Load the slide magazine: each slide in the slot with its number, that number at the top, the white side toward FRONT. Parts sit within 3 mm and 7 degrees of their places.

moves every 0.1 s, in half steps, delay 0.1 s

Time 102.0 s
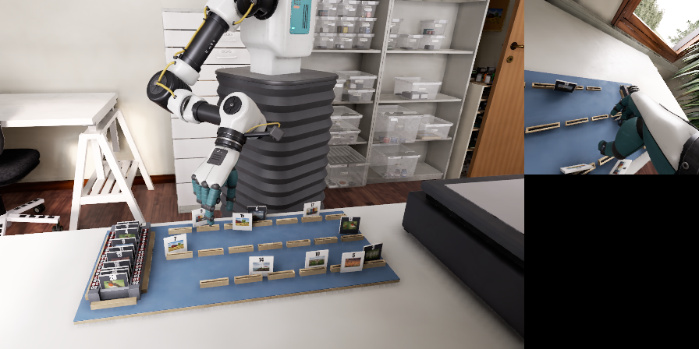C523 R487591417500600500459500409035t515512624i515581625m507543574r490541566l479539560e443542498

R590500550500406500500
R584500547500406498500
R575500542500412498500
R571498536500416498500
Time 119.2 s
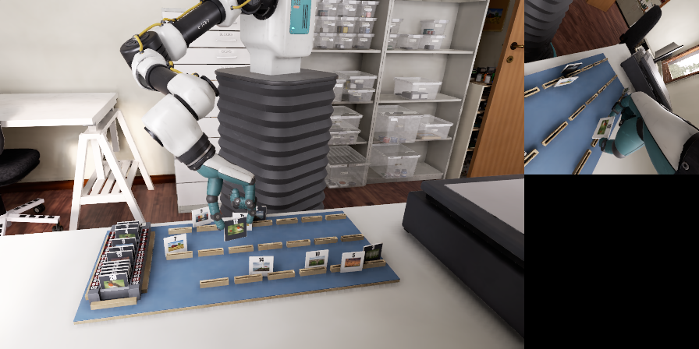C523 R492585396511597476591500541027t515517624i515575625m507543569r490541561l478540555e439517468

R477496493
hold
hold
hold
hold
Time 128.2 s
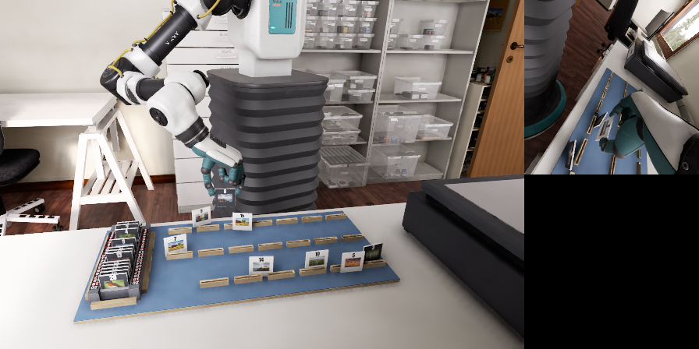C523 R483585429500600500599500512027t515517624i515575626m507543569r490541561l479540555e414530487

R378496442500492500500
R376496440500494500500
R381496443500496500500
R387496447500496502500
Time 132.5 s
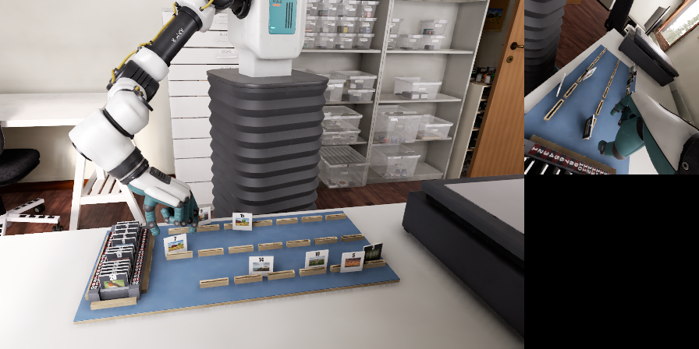C523 R467591398501600501599499513036t515512624i515581626m507543574r490540565l479539559e430535470

R632496473500506500500
R628496473500508500500
R616498477
R585502482498504500500
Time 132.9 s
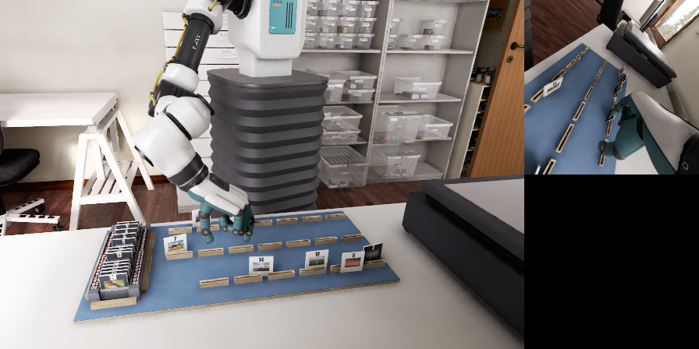C523 R494591392500600501600500507036t515512624i515581626m507543574r490540566l479539560e455544464

R551506490498504500500
R524508495
R510506499
R504504500
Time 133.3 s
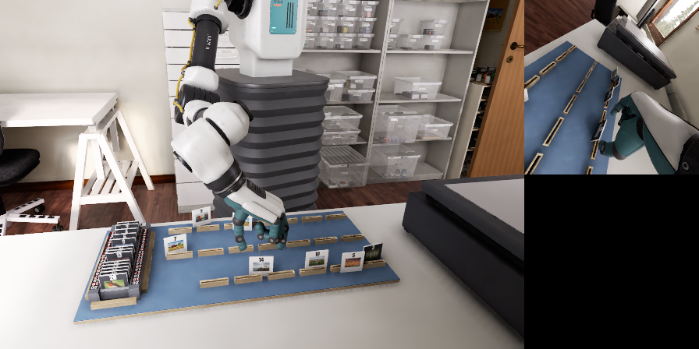C523 R506593389500600500600500505036t515512624i515581626m507543574r490540566l479539560e467544462

R504500500
hold
hold
hold
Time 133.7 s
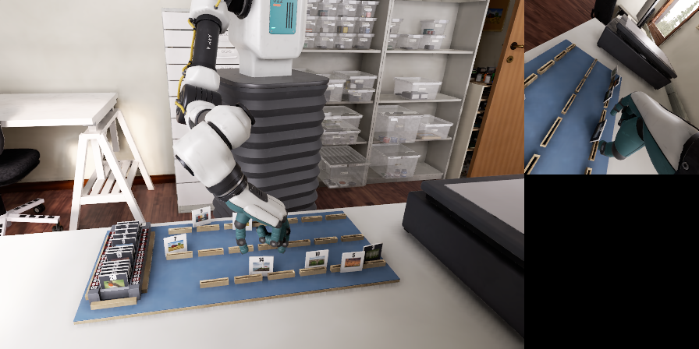C523 R507594388500600500600500505036t515512624i515581626m507543574r490540566l479539560e468544462

hold
hold
R498498502
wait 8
R500512504
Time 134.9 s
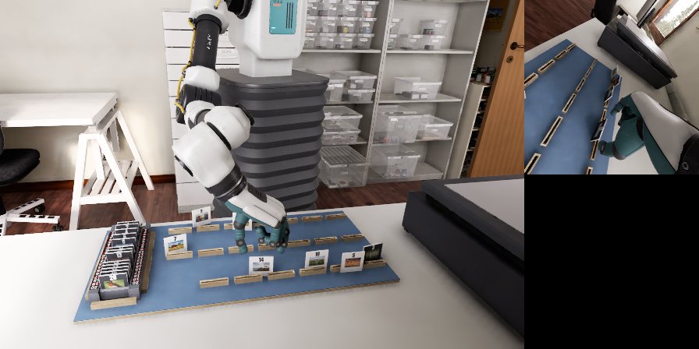C523 R507594388500600500600500505036t515512624i515581626m507543574r490540566l479539560e468544462

R501528506
R501530506
R500520504t500505500i500495500
R500508502
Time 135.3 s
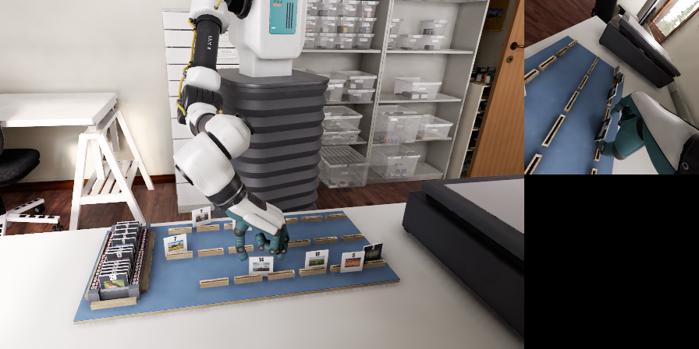C523 R507599389500600500600500505036t515512624i515581626m507543574r490540566l479539560e469544462

Rt500505500i500495500
Rt500504500i500496500
Rt500502500i500496500
Rt500503499i500495499m500500498r500500498l500501498
R500494502t500505499i500494499m500500497r500500497l501500497
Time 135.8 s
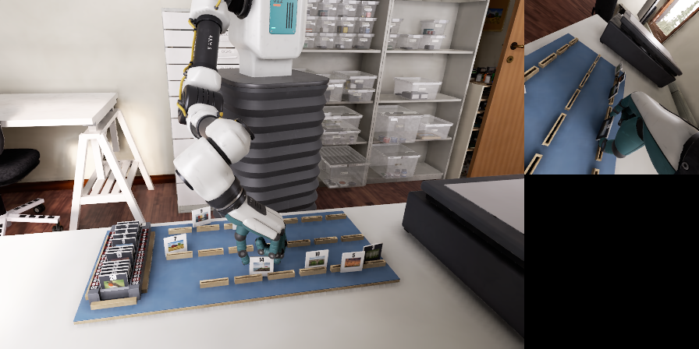C523 R507601389500600500600500505028t515517624i515575626m507543574r490540566l479539560e469544462

R500476502i501495499m500500497l501500497
R498456502500504500500m500500497r500500497l500500498
R484442502500522500500t500505500r500501498
R466438502500542500500m500500498l500501499
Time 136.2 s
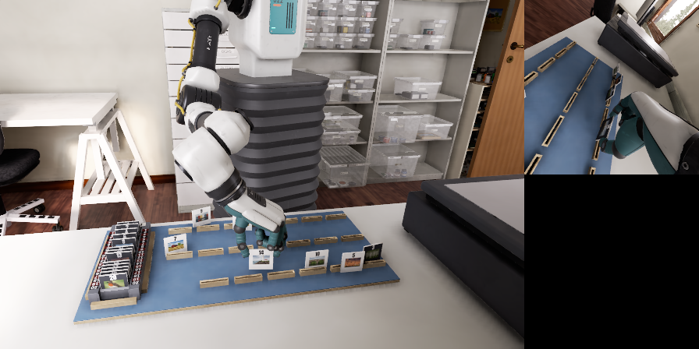C523 R506595389500600500600500502027t515517624i515575625m507543570r490540562l479539556e468545462

R452450502500560500500
R446466502500570500500
R446480502500574500500
R444486500500576500500
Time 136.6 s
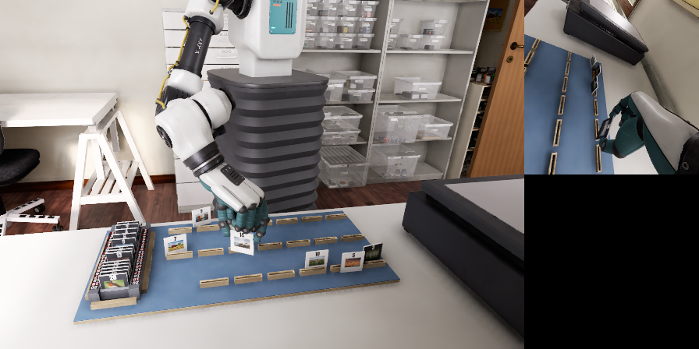C523 R496586389500600500591500460027t515517624i515575625m507543569r490541561l479540555e454547470

R446490500500574500500
R446492500500574500500
R446494500500574500500
R443496498500576500500
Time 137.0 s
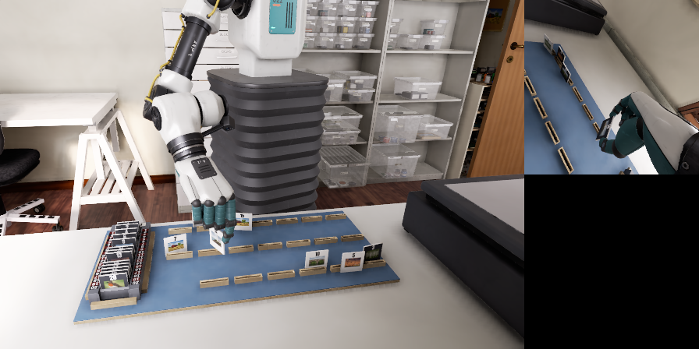C523 R484585388500600500558500418027t515517624i515575625m507543569r490541561l479540555e443549480

R439498499500578500500
R439498499500582500500
R436498499500588502500
R432498500500592502500
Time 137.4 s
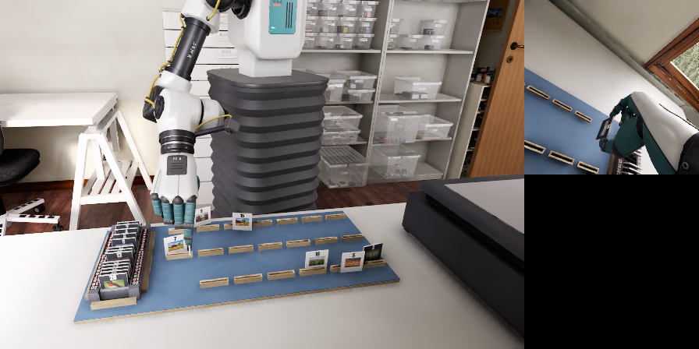C523 R471584388501600500504500400027t515517624i515575625m507543569r490541561l479540555e441550486

R430498500500592502500
R429498498502594500500
R429500498502596500500
R429500498502596502500
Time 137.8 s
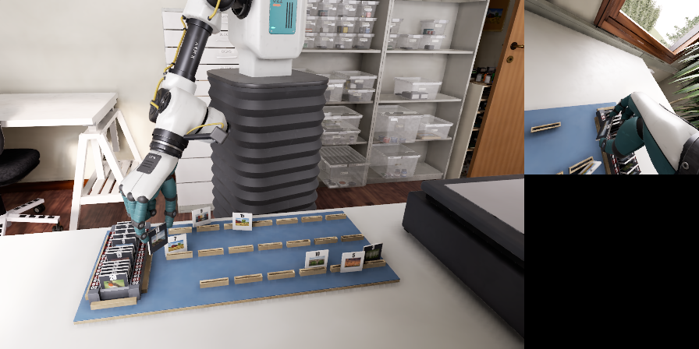C523 R456584387501600500442500419027t515517624i515575625m507543569r490541561l479540555e446552485

R434498500502590502500
R438498501502584502500
R454498501500564502500
R470498501500542500500t502505500i500496500r500500499
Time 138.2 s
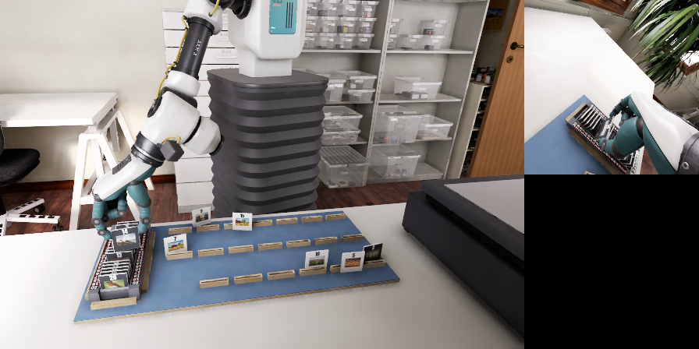C523 R442585387500600500405500467027t515517624i515575625m507543569r490541561l479540555e450549475

R484502504500522500500
R493504505
R498504504
R498502504t499505499
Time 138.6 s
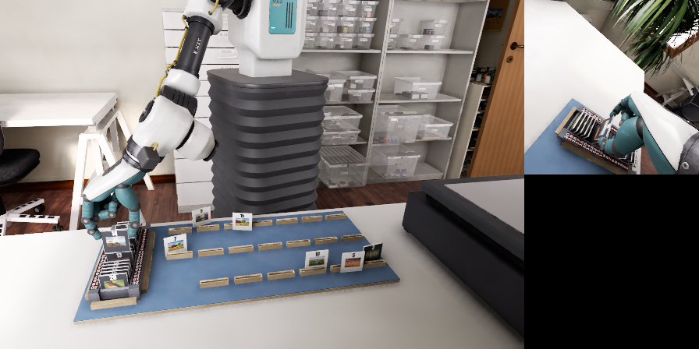C523 R439586387500600500402500481027t517517625i515575626m507543569r490541561l479540555e451547472

hold
hold
hold
hold
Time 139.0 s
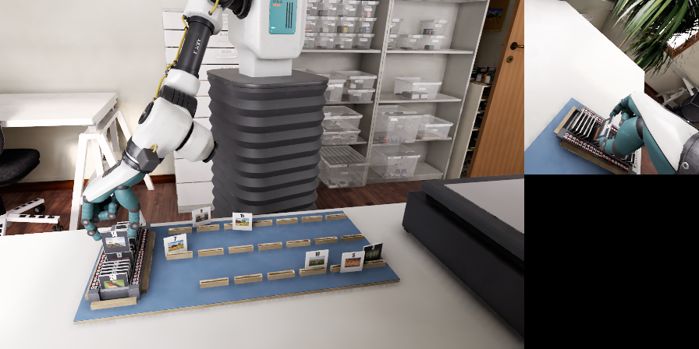C523 R439586387500600500402500481027t515518624i515575626m507543569r490541561l479540555e451548472

hold
R504496500
hold
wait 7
R500514504
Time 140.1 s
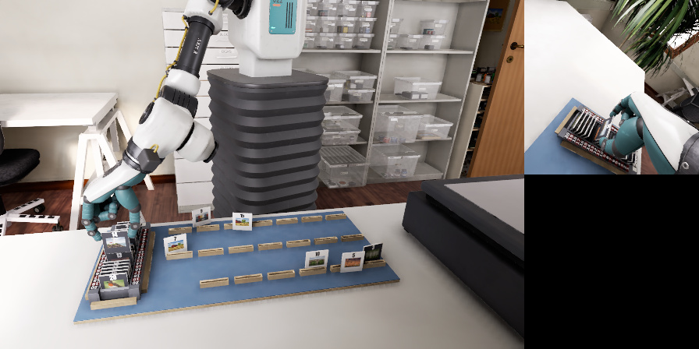C523 R439586387500600500402500481027t515518624i515575626m507543569r490541561l479540555e451548472

R499530506500498500500
R499538506
R498536502
R500534502
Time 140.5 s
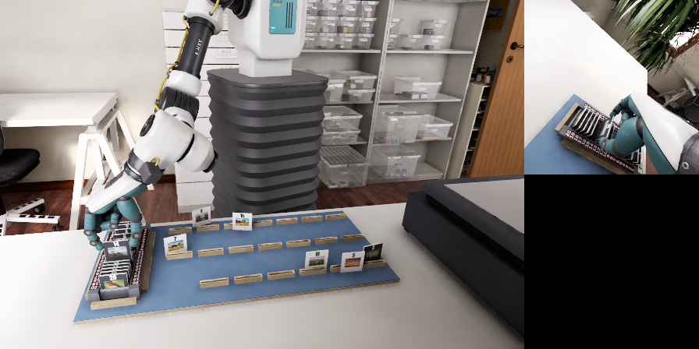C523 R439593388500600500402500480027t515518624i515575626m507543569r490541561l479540555e452549473

R502532502
R502522502
R502512502
R500502502500500500500
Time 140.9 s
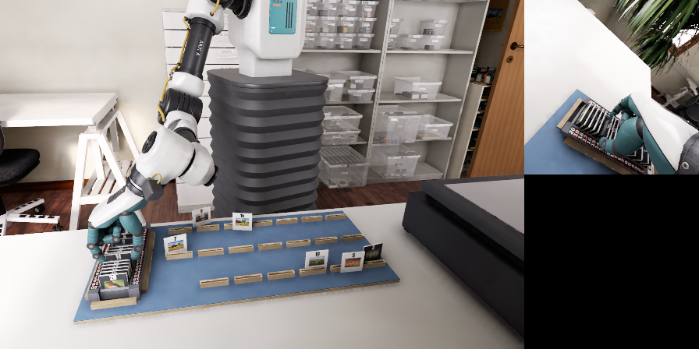C523 R439599388500600500402500480027t515518624i515575626m507543569r490541561l479540555e454549474

hold
hold
Rt500502500i500497500
R500494502t500501500i500500501
R500492502t500498500i500502500
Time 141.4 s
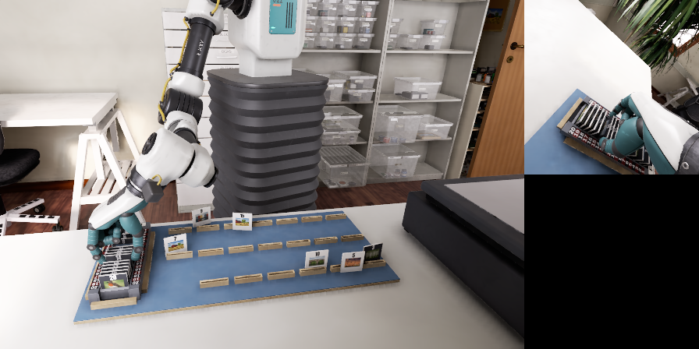C523 R439600388500600500402500480027t515517624i515575626m507543569r490541561l479540555e454549474

R500486502t500496500i500504500
R502472502t500494500i500506499m500500501r500500501l500500501
R509460507500498500500t500496500m500500503r500500502l500500502
R544462531500488500500t500499500i500502500m500500504r500499503
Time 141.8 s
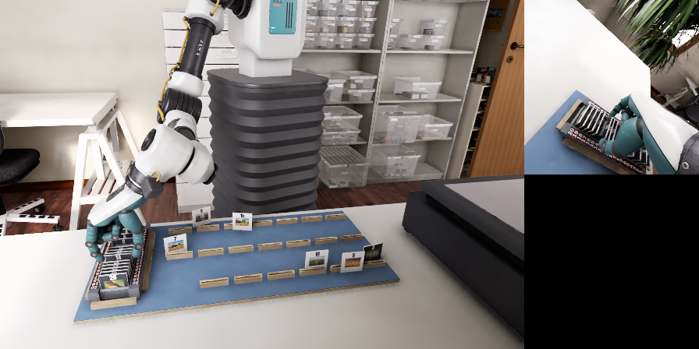C523 R439597388500600500402500480033t515514624i515580626m507543569r490541561l479540555e454549474

R579470559500476500500m500500504r500499503l500500502
R597484573500472500500i500499500r500500502
R595492570500472500500r500500502l500500501
R572502552500478500500
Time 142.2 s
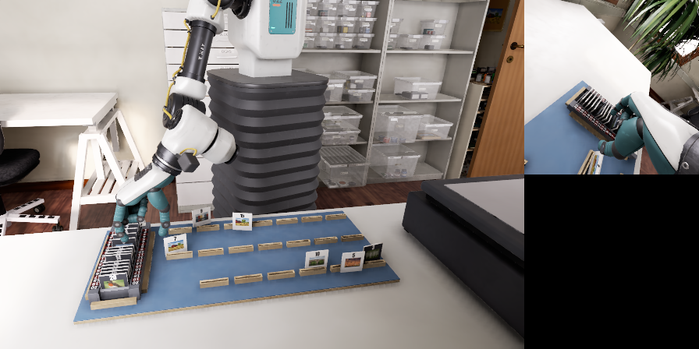C523 R452591397500600500406500467035t515512624i515582626m507543573r490540564l478540558e456554483

R544508531500486500500l500499501
R518510516r500500501
R503508506
R498504502l501500501
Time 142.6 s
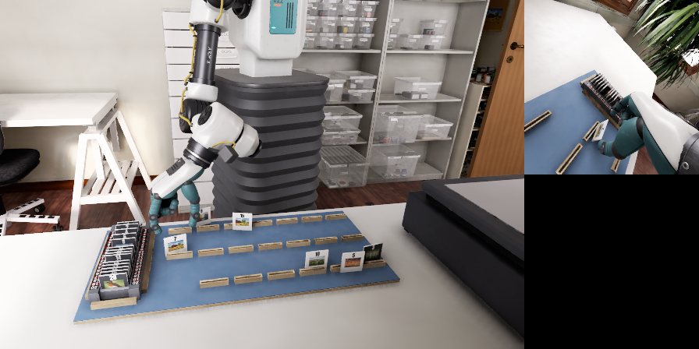C523 R462593405500600500410500457035t515512624i515581626m507543574r490540566l478539559e463558492

R498502502
hold
hold
hold
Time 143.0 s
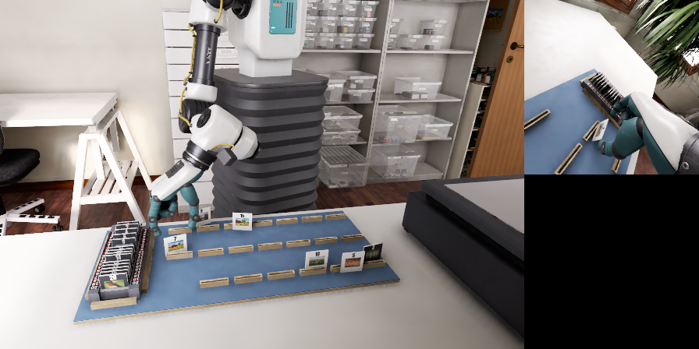C523 R462594405500600500410500457035t515512624i515581626m507543574r490540566l479539560e462558493

R500502502
R498506504
R498514504
R500522502
R500524502500502500500
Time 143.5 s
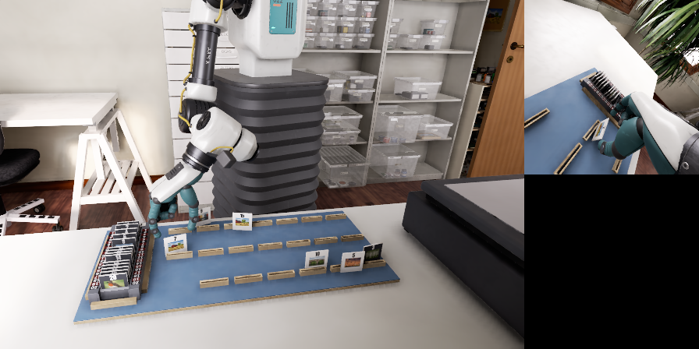C523 R461596405500600500410500457035t515512624i515581626m507543574r490540566l479539560e462558493

R502520502t499505500i500495500
R502510502
Rt500505500i500495500
Rt501500500i500498500
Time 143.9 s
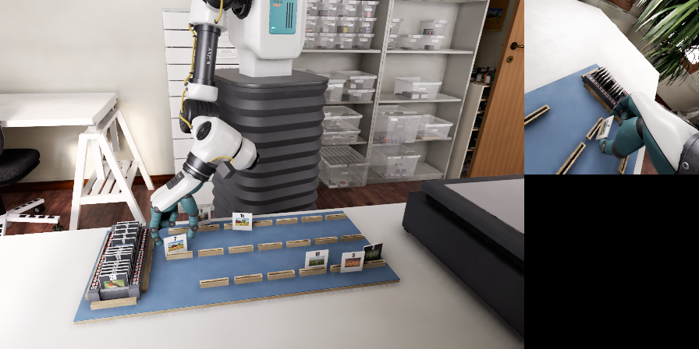C523 R461600406500600500409500458030t515516624i515578626m507543574r490540566l479539560e463559494

Rt501504499i501495499m500500499r500500498l500500499
Rm500500497r500500497l500500497
R500494500
R500478500t499504500i500496500m500500497r500500497l500500497
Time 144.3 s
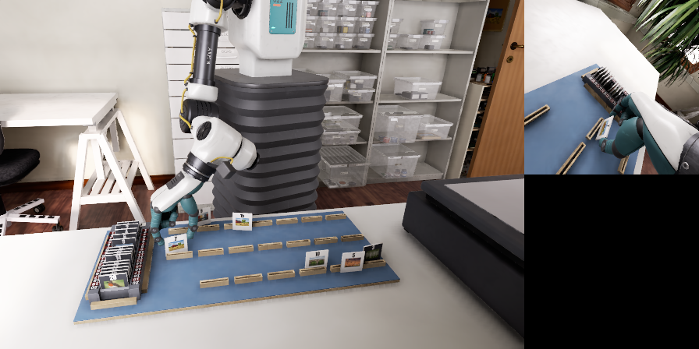C523 R461600406500600500409500458027t515517624i515575625m507543572r490540565l479539559e463559494

R502458500500494500500m500500498
R502444500500472500500m500501498r499501498l500501498
R502442498500446500500
R500454496500424500500
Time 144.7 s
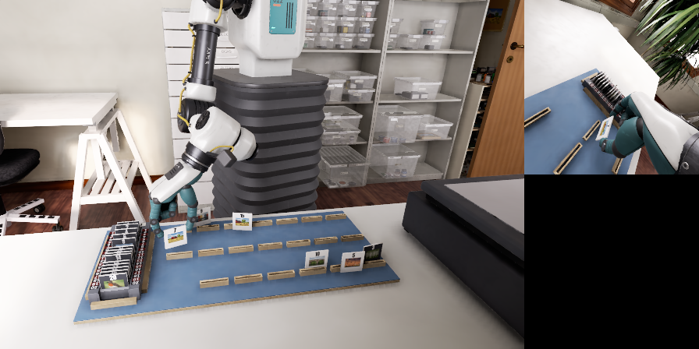C523 R461594405500600500413500451027t514517624i515575626m507544569r490540562l479540556e460558494

R500470496500412500500
R497480494500408500500
R497484494500408500500
R497488494500406500500
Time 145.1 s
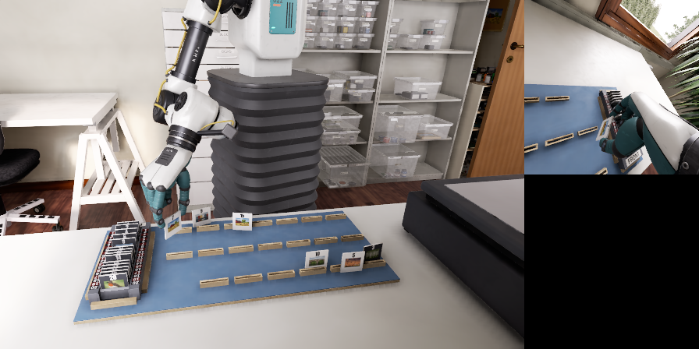C523 R461587404500600500456500410028t514517624i515575626m507544569r490541561l478540555e440553499

R498490496500408498500
R496492496500410498500
R493492495500414498500t501504499
R491494495500422498500
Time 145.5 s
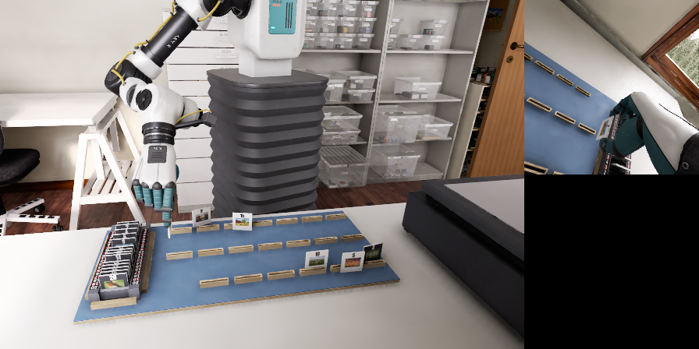C523 R460585403499600500520500402028t514517624i515575626m507544569r490541561l478540555e413532496

R489494495500434498500
R489496495500446498500
R490496497500454500500
R492496497500458500500
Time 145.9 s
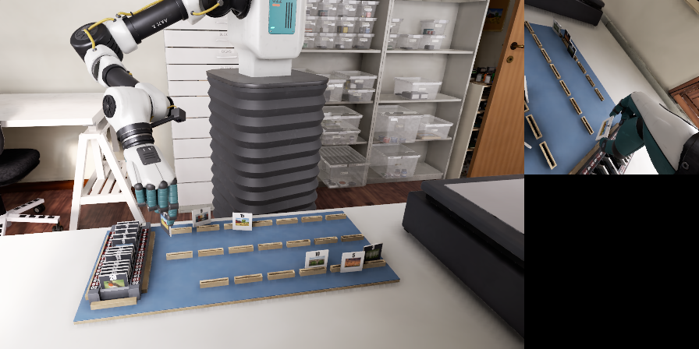C523 R458585402500600500564500423028t515517624i515575626m507544569r490541561l478540555e402512486

R492496499500460500500
R490498499500458500500
R488498499500456500500
R484498502500452500500
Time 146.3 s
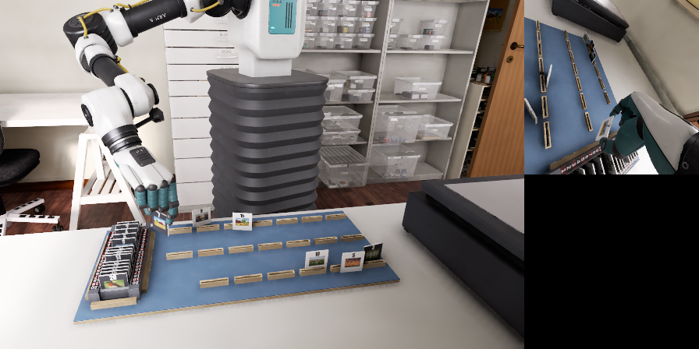C523 R455585402500600500584500446028t515517624i515575626m507544569r490541561l478540555e402507481

R480496502500446500500
R472496503500440500500
R464496504502438500500
R447498508500440502500
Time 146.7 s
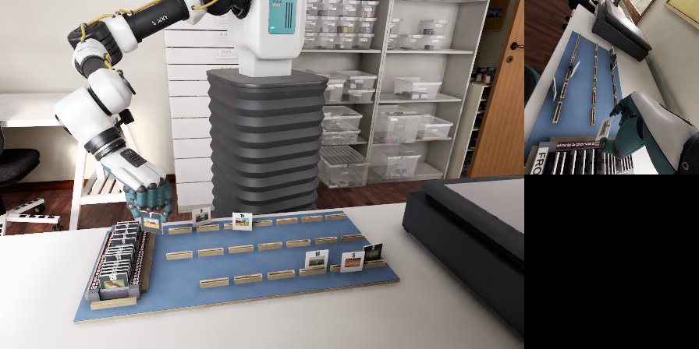C523 R451585402500600500598500480028t515517624i515575626m507544569r490541561l478540555e406513477

R435498510500446502500
R439498511500464500500
R455498511500484500500
R475500507500494502500
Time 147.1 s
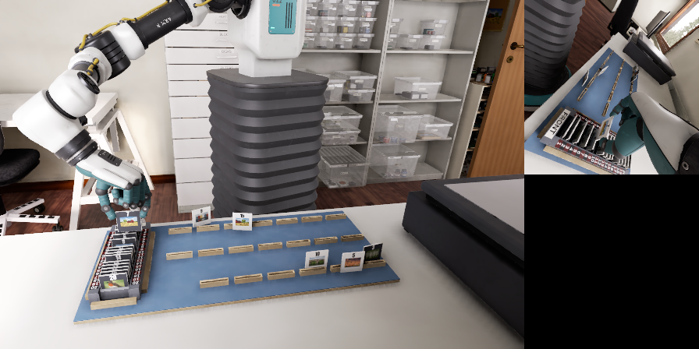C523 R439585403501600500599499517028t515517624i515575626m507544569r490541561l478540555e411517473

R494504503
R506506499
R504504500
hold
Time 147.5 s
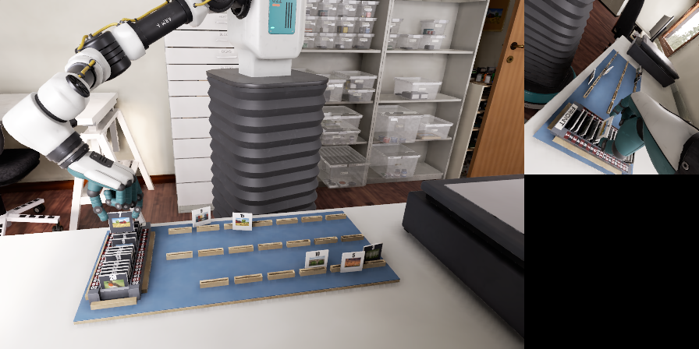C523 R436586404500600500598500520028t515517624i515575626m507544569r490541561l478540555e412517472

hold
hold
hold
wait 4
R502512500
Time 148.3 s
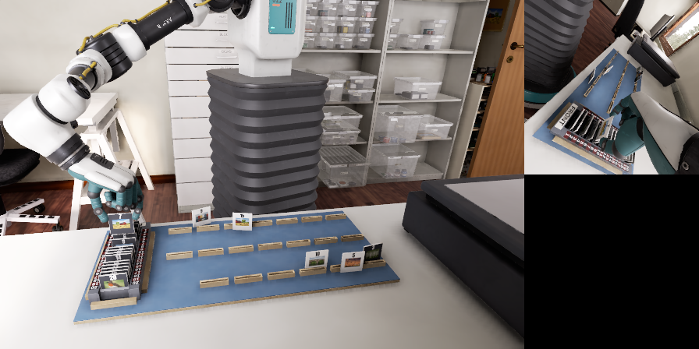C523 R436587403500600500598500519028t515517624i515575626m507544569r490541561l478540555e412518472

R504526498502500500500
R506536499
R504536502
R502536502
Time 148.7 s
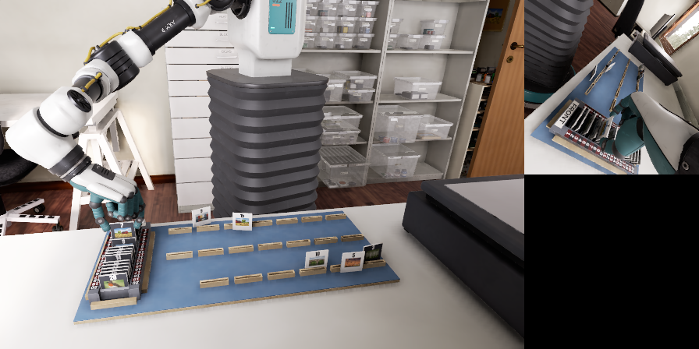C523 R436593403501600501598499519028t515517624i515575626m507544569r490541561l478540555e417522471

R502532502
R502522502
R502512502
hold
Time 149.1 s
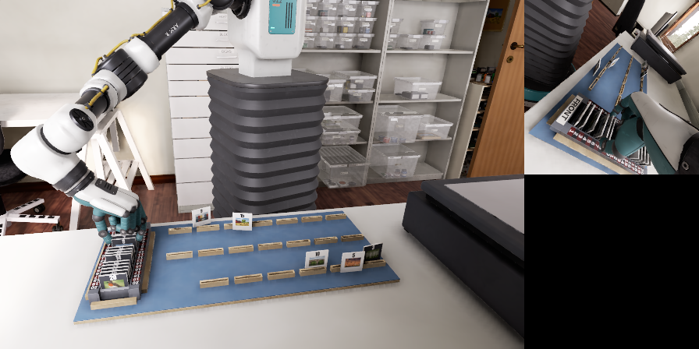C523 R436599403500600501598499519028t515517624i515575626m507544569r490541561l478540555e421527469

hold
hold
Rt500502500i500498500
R500494502t499500500i500499500
R500492502t500498500i500502500
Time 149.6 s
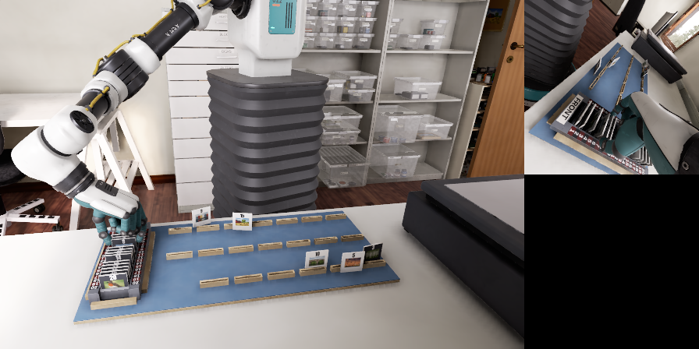C523 R436600403500600501598499519028t515517624i515575626m507544569r490541561l478540555e422527469

R502486504t500496500i500504500
R502474504t500496500i500505500
R507464505i500504500m500500501r500500501l500500501
R539462520500502500500m500500503r500500502l500500502
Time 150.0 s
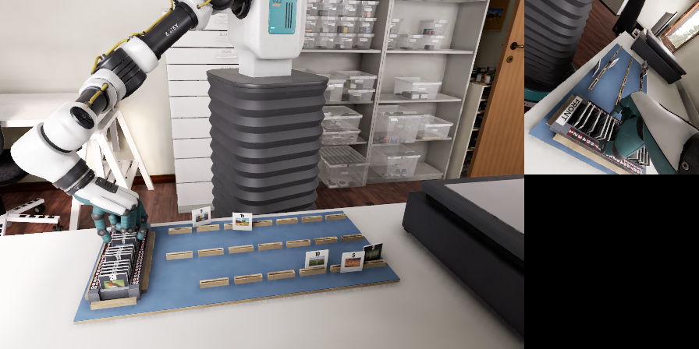C523 R436597403500600501598500519033t515514624i515579626m507544569r490541561l478540555e420526470

R577470537500504500500m500499504
R605480552500506500500m500499504r500500502l500500502
R613488555500508500500r500500502
R617494557500510500500r500500502
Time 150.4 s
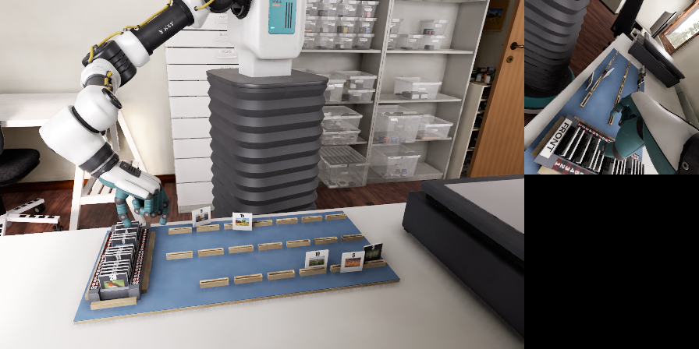C523 R449592409500600501599500517035t514512624i515581626m507543573r490541563l478540557e413522477

R615496555500512498500r500500502l501500501
R615496555498516498500
R615498555498518498500l501499501
R608498550500518500500
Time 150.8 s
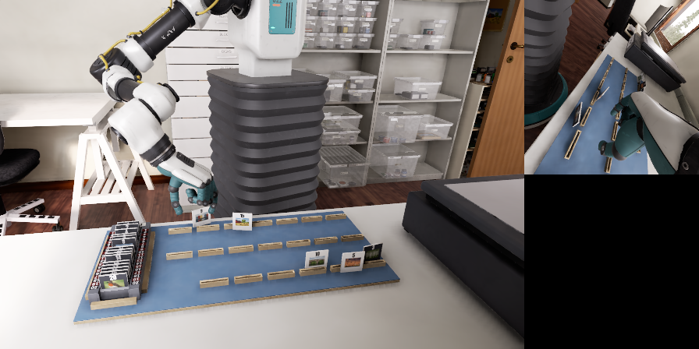C523 R473591421500600500600500508035t514512624i515581626m507543574r490541565l478540558e414529485

R598500545500516500500
R572502532500512500500
R545506521500508500500
R523508507500504500500
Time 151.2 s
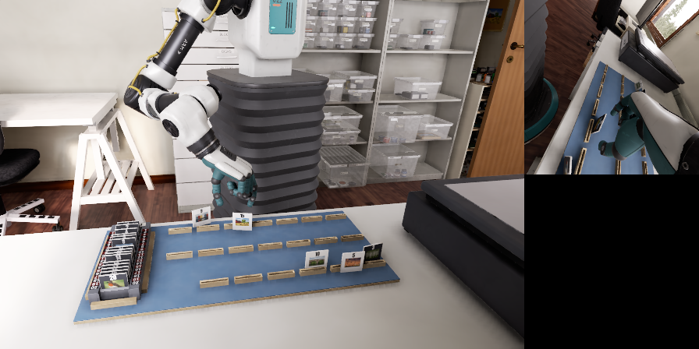C523 R493592430500600500600500497035t514512624i515581626m507543574r490541566l479539559e429546496

R510508499
R506506495
R504504498
hold
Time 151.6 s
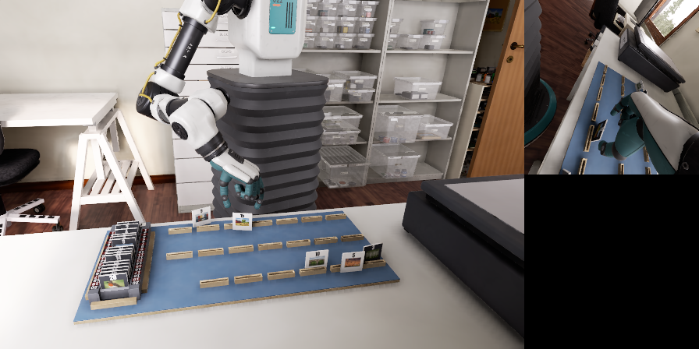C523 R496594430500600500600500495035t514512624i515581626m507543574r490541566l479539559e434550498

hold
hold
R500514502
R500530502500502500500
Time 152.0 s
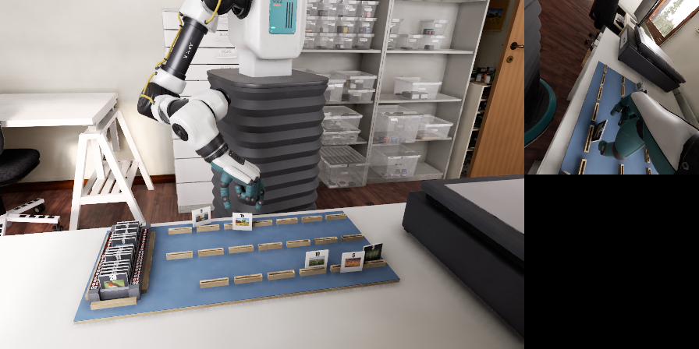C523 R496594430500600500600500495035t514512624i515581626m507543574r490541566l479539559e434550498

R502532502
R502522502t500505501i500495500
R502510500
Rt500505500i500495499
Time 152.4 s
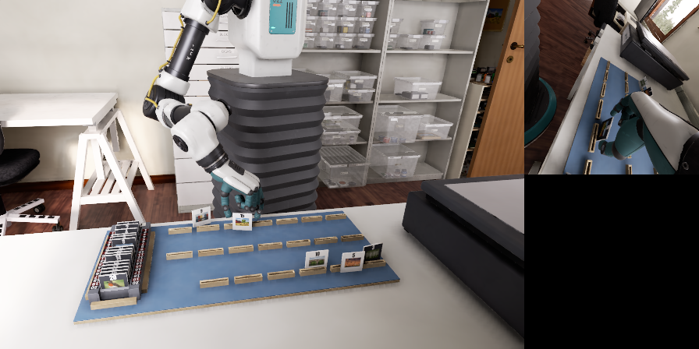C523 R496600430500600500600500494032t515514624i515579626m507543574r490541566l479539559e437552500

Rt500504500i500497500
Rt501503499i501495499r500500499
Rm500500498r500500497l500500498
R502494502t500504499i500494499m500500497
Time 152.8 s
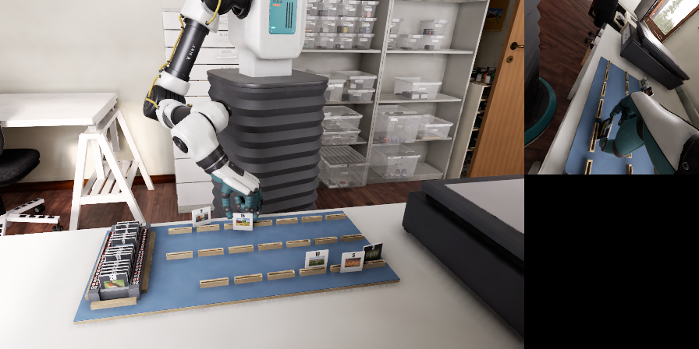C523 R496600430500600500600500494028t515517624i515575625m507543574r490541565l479539559e437552500

R502480502i500496500m500500497r500500497l500500497
R498462500500502500500m500500497r500501498
R489444489500518500500r500501498
R478438480500536500500
